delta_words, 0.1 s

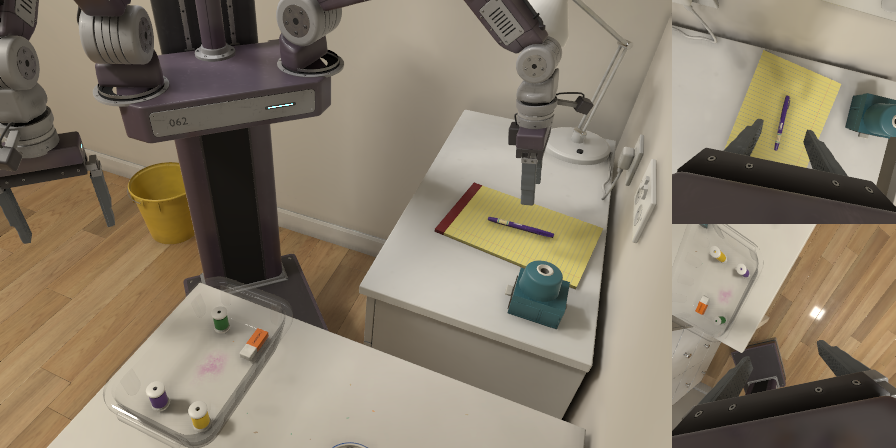R -414 524 626, 0 100 0, -94 0 -34, 110. L 396 612 853, 17 98 -8, -43 0 -90, 70. Camera 728, 0 64 77, 100 -1 0

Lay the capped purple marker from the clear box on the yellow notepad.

R tipaway 0 L up 19 tipaway 0
